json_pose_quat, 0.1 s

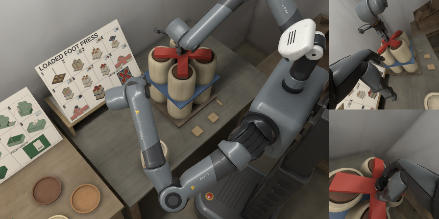R 523 -96 374, 0 0 -100, 15 -99 0, 54, tips 17 11 123, 27 81 124, 6 82 125, -13 40 65. L 499 230 403, 5 -17 -98, -30 94 -17, 96, tips 17 13 122, 29 -106 123, 6 -107 124, -13 -40 66. Base. Camera 33 743 1399, 31 -44 -84, -82 -57 0
{"right": {"position": [0.523, -0.096, 0.374], "rotation": [0.001, 0.997, 0.073, -0.001], "gripper": 0.054, "thumb": [0.017, 0.011, 0.123], "index": [0.027, 0.081, 0.124], "middle": [0.006, 0.082, 0.125], "ring": [-0.013, 0.040, 0.065]}, "left": {"position": [0.499, 0.230, 0.403], "rotation": [0.014, -0.154, 0.984, -0.086], "gripper": 0.096, "thumb": [0.017, 0.013, 0.122], "index": [0.029, -0.106, 0.123], "middle": [0.006, -0.107, 0.124], "ring": [-0.013, -0.040, 0.066]}, "base": [0.000, 0.000, 0.000]}

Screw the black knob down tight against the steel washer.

{"right": {"position": [0.523, -0.097, 0.374], "rotation": [0.001, 0.984, 0.178, -0.001], "ring": [-0.013, 0.040, 0.067]}}
